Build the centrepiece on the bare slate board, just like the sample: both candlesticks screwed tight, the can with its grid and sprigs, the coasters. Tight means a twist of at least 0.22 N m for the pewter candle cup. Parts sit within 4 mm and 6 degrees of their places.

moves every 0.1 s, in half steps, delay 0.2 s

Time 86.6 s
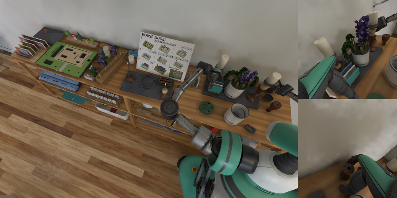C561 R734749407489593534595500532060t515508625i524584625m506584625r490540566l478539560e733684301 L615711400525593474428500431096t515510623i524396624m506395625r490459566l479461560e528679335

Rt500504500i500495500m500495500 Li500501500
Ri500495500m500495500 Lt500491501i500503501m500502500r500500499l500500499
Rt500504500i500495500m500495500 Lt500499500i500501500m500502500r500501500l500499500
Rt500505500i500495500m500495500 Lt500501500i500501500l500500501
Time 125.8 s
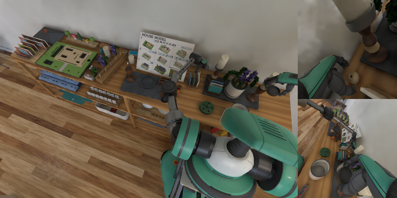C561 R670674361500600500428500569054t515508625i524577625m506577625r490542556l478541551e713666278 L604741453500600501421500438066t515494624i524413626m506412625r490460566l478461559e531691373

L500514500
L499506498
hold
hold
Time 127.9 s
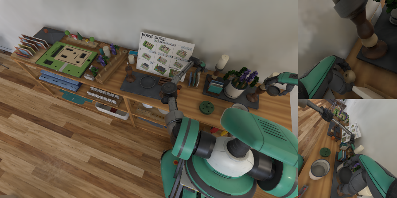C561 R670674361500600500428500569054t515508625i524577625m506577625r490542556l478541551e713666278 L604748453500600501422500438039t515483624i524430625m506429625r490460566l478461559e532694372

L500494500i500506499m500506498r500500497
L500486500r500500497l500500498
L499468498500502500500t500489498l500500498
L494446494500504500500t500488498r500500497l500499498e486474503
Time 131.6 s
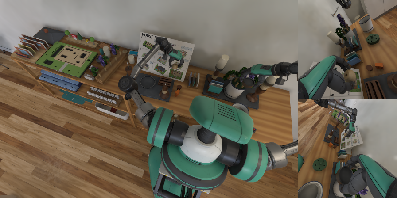C561 R638674377499600500428499569054t515508625i524577625m506577625r489543556l478542551e681666294 L544702433500600500400500503036t516481625i524430625m507429625r490457556l478458551e468681378

B506570501
B506569500
B506568500
B505565501
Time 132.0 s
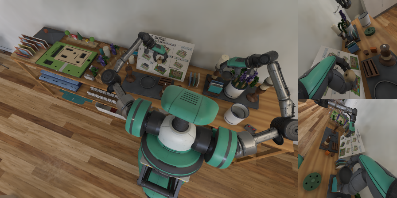C561 R611674390500600500428500569054t515508625i524577625m506577625r489543556l478542551e654666307 L517703446500600500400500503036t516481625i524430625m507429625r490457556l478458551e441681390

B504560501
B504555501
B504549500
B504541500
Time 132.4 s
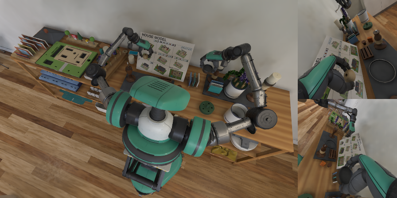C561 R586674403500600500427500569054t515508625i524577625m506577625r489543556l478542551e630666319 L492703458500600500400500503036t516481625i524430625m507429625r490457556l478458551e417681402

B503533500
B502525501
B501517500
Rt502515499 B501508500
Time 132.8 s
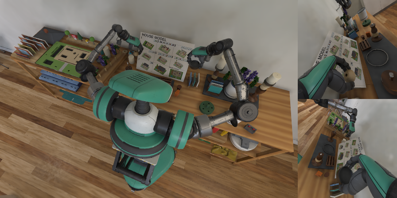C561 R569674411500600500427500569054t515508625i524577625m506577625r489543556l478542551e614666327 L476703466500600500400500503036t516481625i524430625m507429625r490457556l478458551e400681410

hold
hold
Lt501485497i499506499m499508497
hold
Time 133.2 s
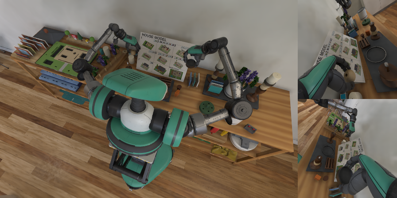C561 R565674412500600500427500569054t516508625i524577625m506577625r489543556l478542551e610666329 L472703468500600500400500503036t516481625i524430625m507429625r490457556l478458551e396681412

hold
L495490491
Rt500515499 L491480480
L480462465
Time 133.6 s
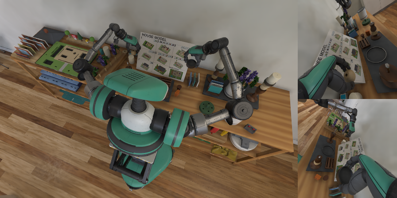C561 R566674412500600500427500569054t516508625i524577625m506577625r489543556l478542551e610666329 L472702468500600500400500503036t516481625i524430625m506430625r490457556l478458551e396681412

L473448453
L467440445
L468444443
L472460451
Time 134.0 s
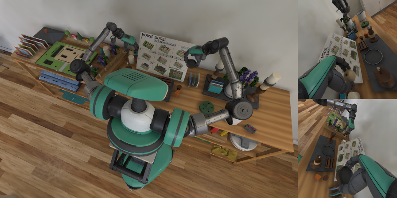C561 R566674412500600500427499569054t516508625i524577625m506577625r489543556l478542551e610666329 L469696462500600501400500503036t516481625i524430625m506430625r490457556l478458551e392679409

L479482463t500485497
L489502481
L496510493
L499508498497502499500
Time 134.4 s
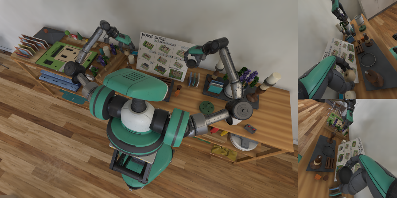C561 R566674412500600500427499569054t516508625i524577625m506577625r489543556l478542551e610666329 L463687452500600501400500502036t516481625i524430625m506430625r490457556l478458551e386678404

hold
hold
hold
Rt499515499 L500500500
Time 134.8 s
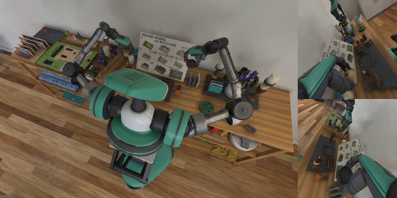C561 R566674412500600500427500569054t516508625i524577625m506577625r489543556l478542551e610666329 L462689451500600500400500503036t516481625i524430625m506430625r490457556l478458551e385678403

hold
L502502499
L502500499
hold
hold
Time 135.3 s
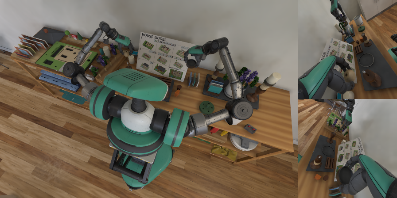C561 R566674412500600500427500569054t514508624i524577625m506577625r489543556l478542551e610666329 L463689451500600500400500503036t516481625i524430625m506430625r490457556l478458551e385678403

L500502484503500501500
L501506465
L501510449504500500500
L500512447504500500500t499485497
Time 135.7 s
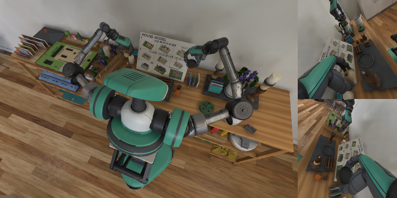C561 R566674412500600500427500569054t514508624i524577625m506577625r489543556l478542551e610666329 L463690449500600501400500503036t516481625i524430625m506430625r490457556l478458551e385678402

L499514462
Rt502515499 L500516479
L501520493
L502526499
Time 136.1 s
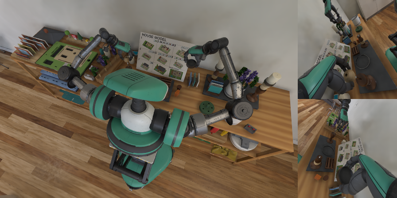C561 R566674412500600500427499569054t514508624i524577625m506577625r489543556l478542551e610666329 L463692440500600503400500503036t514481625i524430625m506429625r490457556l478458551e379679396

L500542500
L500560500
L497566499
L500558500
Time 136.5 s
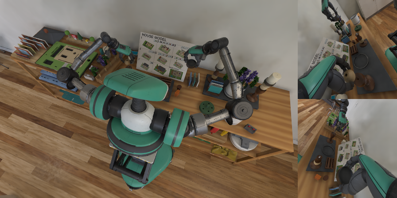C561 R566674412500600500427499569054t515508625i524577625m506577625r489543556l478542551e610666329 L463700439500600503400500503036t514481624i524430625m506429625r490457556l478458551e378680394

L500538500
L500520500
Lt502485497
hold
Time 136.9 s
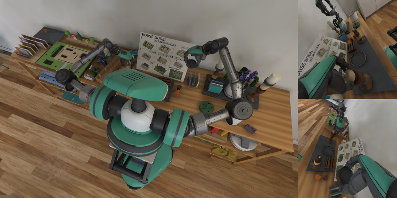C561 R566674412500600500427500569054t515508625i524577625m506577625r489543556l478542551e610666329 L463710439500600503400500503036t514481624i524430625m506429625r490457556l478458551e376681391

hold
Lt501489498i499505499m500506498
Lt500496500i500502500m500502500
L500498500t500501500i500499500m500499500
L500496500t500501500i500499500m500499500
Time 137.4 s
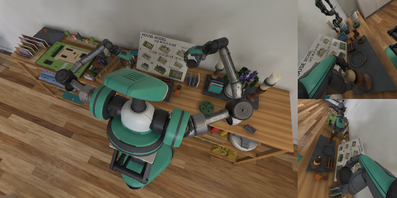C561 R566674412500600500427499569054t515508625i524577625m506577625r489543556l478542551e610666329 L463710439500600503400500503037t515481625i524430625m506429625r490457556l478458551e375681391

L500486500t500501500i500498500m500498500
L498474501500498500500t500502500i500497500m500498500
L497460504501496502500t500505500i500493500m500494500r500501501l500501501
L494450510500492500500t500509500i500488500m500489500r500500503
L488456523500484500500t500508500i500489500m500489500r500501504l501502505
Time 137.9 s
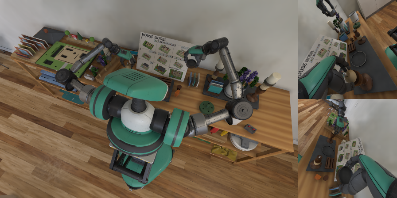C561 R566674412500600500427500569054t515508625i524577625m506577625r489543556l478542551e610666329 L463708440500600503400500503041t515483625i524428626m506427625r490457556l478458551e376681391

L480468539500474500500r500501507l501501503
L476484550500466500500r500502506l501501506
L473494559500462500500
L472500560502460499500r500500502l500501504e496492497
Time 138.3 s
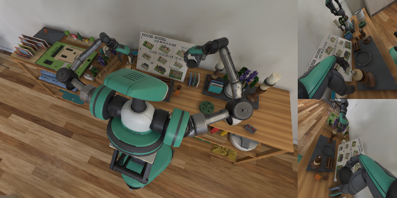C561 R566674412500600500427499569054t515508625i524577625m506577625r489543556l478542551e610666329 L461699444499600503400500492061t514492625i524415626m506415625r490458561l479460555e377680393

Rt500516499 L472500560503460501500r500500502
L470498561503458501500
L470498561500458500500
L470498561500460500500
